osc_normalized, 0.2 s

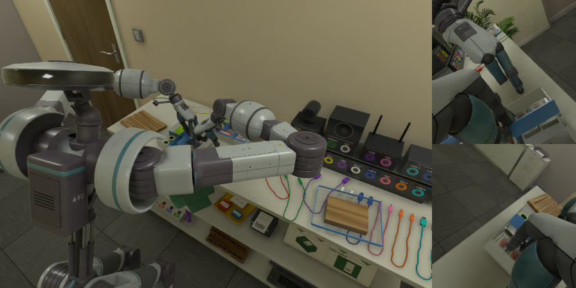R 560 -178 92, 1 -7 -100, -1 100 -8, 72, tips 21 -5 153, 21 121 154, 9 54 93. L 632 -54 101, -1 -4 -100, 24 97 -4, 0, tips 21 -49 153, 30 -66 154, 6 -67 154. Base. Camera -327 -601 943, 70 29 -65, 35 -94 -5

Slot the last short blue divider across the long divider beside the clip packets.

[-0.001, 0.000, -0.037, -0.004, 0.005, 0.000, -0.20, 0.000, 0.000, 0.000, 0.000, 0.000, 0.000, 0.000, 0.000, 0.000, 0.002, -0.002, -0.003, 0.000, 0.000, 0.000, 1.00, 0.000, 0.000, 0.000, 0.000, 0.000, 0.000, 0.000, 0.000, 0.000, 0.000, 0.000, 0.000]
